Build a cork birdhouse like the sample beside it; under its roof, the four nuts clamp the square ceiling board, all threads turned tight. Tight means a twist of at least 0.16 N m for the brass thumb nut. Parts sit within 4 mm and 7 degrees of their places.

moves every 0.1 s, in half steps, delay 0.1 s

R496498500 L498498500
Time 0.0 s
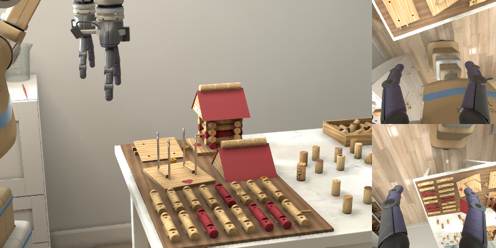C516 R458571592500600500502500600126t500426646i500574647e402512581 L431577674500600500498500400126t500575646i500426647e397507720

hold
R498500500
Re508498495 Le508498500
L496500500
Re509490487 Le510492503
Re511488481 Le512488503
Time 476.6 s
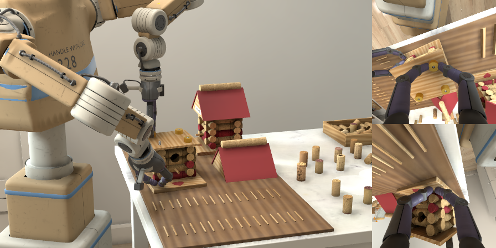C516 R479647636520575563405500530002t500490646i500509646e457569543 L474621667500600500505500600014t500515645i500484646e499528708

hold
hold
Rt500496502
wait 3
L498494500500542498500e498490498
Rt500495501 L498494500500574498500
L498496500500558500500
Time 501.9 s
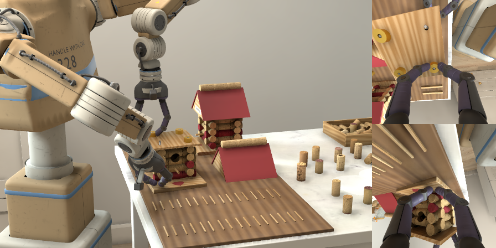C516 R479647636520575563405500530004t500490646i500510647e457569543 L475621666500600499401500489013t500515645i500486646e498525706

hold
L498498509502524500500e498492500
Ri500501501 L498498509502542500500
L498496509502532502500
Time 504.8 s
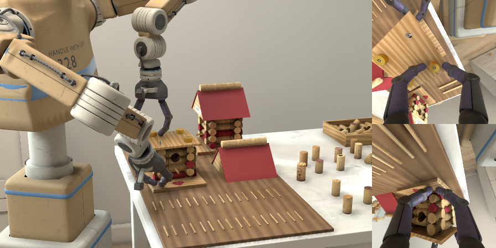C516 R479647636520575563405500530004t500490646i500510647e457569543 L475620667500600500404500529033t500525646i500476646e497522706

L498464500
Ri500499499 L498468500500494500500
L498480500500456500500
L498490498500414500500
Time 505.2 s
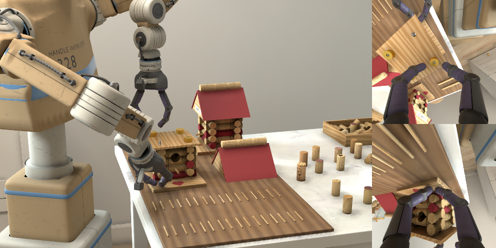C516 R479647636520575563405501530002t500490646i500509646e457569543 L475614667500600500401500517033t500525646i500476646e496518708

Ri500501500 L498496498500392500500e500498500
L498498500500388500500
L498498500500390500500
Rt500498501 L496498501500388500500e500500500
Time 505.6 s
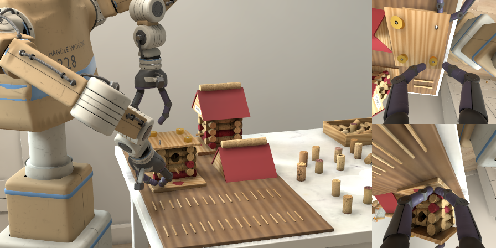C516 R479647636520575563405501530003t500490646i500510646e457569543 L475613667500600500419500441033t500525646i500476646e496518708

L498498500502390500500
L498498500500390500500
L498498500500390500500
Rt500497501 L498498502500388500500
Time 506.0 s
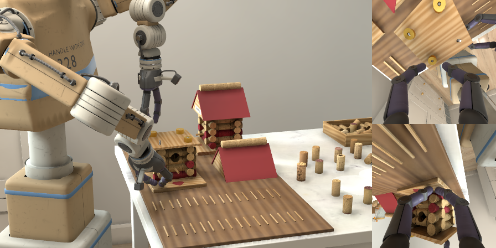C516 R479647636520575563405501530003t500490646i500510646e457569543 L475613667500600500488500401033t500525646i500476646e496518708

L498498500500390500500e498498500
L496498499500392500500
L498498500502390500500
L498498500500390500500
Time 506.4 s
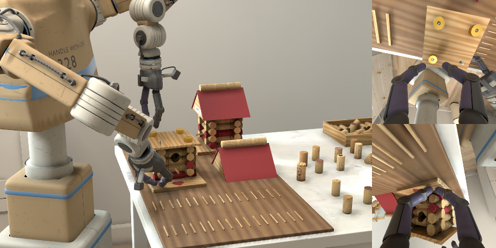C516 R479647636520575563405501530003t500490646i500510646e457569543 L475613667500600500564500423033t500525646i500476646e496518708

L498498500500388500500
L498498500500388500500e500500502
L498498498500390500500
L498498498500392500500
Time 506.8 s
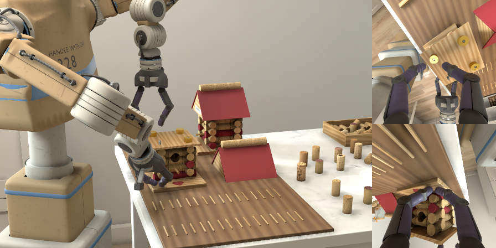C516 R479647636520575563405501530003t500490646i500510646e457569543 L475613667500600500600500494033t500525646i500476646e496519709

L498498500500388500500
L498498500500388500500e498498498
L498498500500390500500
L498498500500388500500
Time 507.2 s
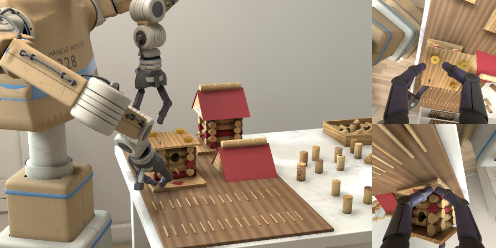C516 R479647636520575563405501530003t500490646i500510646e457569543 L475614667500600500573500568033t500525646i500476646e496519709

L498498500500388500500
L498498500500392500500
L498498500500388500500e500500500
L498494500500394500500
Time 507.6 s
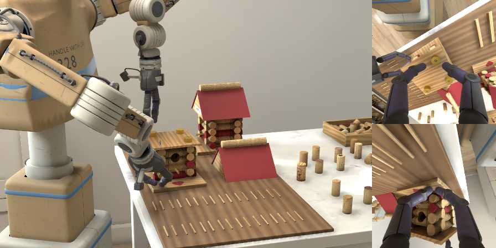C516 R479647636520575563405501530003t500490646i500510646e457569543 L475614667500600500500500600033t500525646i500476646e497520709

Rt500497502 L502476502500430500500
L512462508500466500500
L533474519500472500500
L556496529500466500500
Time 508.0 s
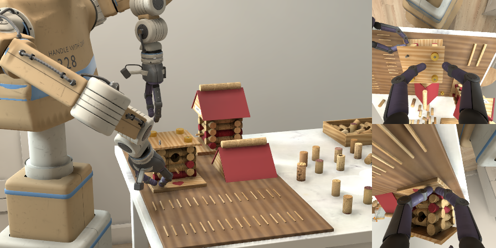C516 R479647636520575563405501530004t500489646i500510646e457569543 L478609669500600500462500593033t500525646i500476646e496516714

L567516536500462500500
L567526536500462500500
L565530535500464500500
L565532535500464498500
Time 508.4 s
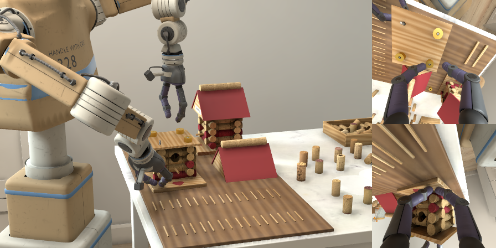C516 R479647636520575563405501530003t500490646i500510646e457569543 L493614676499600500438500579033t500525646i500476646e496522725

L567532536502462498500e500524527
L565530535502462498500e500522518
L567530534500460498500e500524518
Rt500497501 L565530535500462498500
